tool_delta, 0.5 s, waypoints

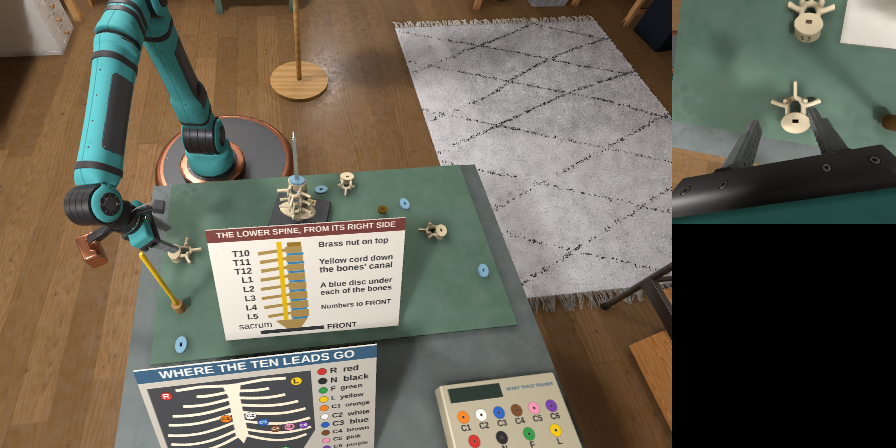R -392 907 521, 36 91 19, 46 1 -89, 61. Base. Camera 989, 3 84 53, 100 -4 0

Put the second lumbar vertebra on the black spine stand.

R486512513491500521500 B500500500
